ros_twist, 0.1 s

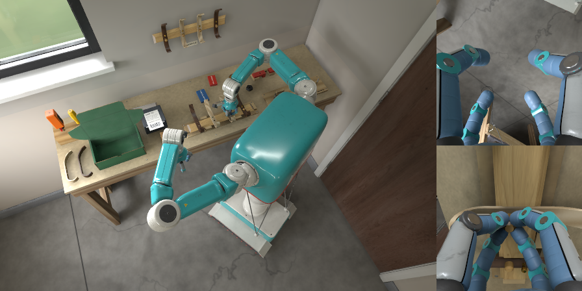R 350 -109 50, 0 1 -100, 30 -96 -1, 8, tips 0 -10 122, 10 0 122, 0 11 122, -11 0 122. L 295 330 205, 0 0 -100, -42 -91 0, 56, tips 0 34 123, 35 0 123, 0 -35 123, -34 0 123. Base. Camera -170 663 1363, 29 -38 -88, -78 -62 1

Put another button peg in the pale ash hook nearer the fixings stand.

right_twist: {linear: {x: -0.003, y: -0.003, z: -0.037}, angular: {x: 0.00, y: 0.00, z: 0.00}}
right_gripper: {position: 0.000}
right_thumb: {thumb_x: 0.000, thumb_y: 0.000, thumb_z: 0.000}
right_index: {index_x: 0.000, index_y: 0.000, index_z: 0.000}
right_middle: {middle_x: 0.000, middle_y: 0.000, middle_z: 0.000}
right_ring: {ring_x: 0.000, ring_y: 0.000, ring_z: 0.000}
left_twist: {linear: {x: 0.000, y: 0.000, z: 0.000}, angular: {x: 0.00, y: 0.00, z: 0.00}}
left_gripper: {position: 0.056}
left_thumb: {thumb_x: 0.000, thumb_y: 0.000, thumb_z: 0.000}
left_index: {index_x: 0.000, index_y: 0.000, index_z: 0.000}
left_middle: {middle_x: 0.000, middle_y: 0.000, middle_z: 0.000}
left_ring: {ring_x: 0.000, ring_y: 0.000, ring_z: 0.000}
cmd_vel: {linear: {x: 0.000, y: 0.000}, angular: {z: 0.00}}
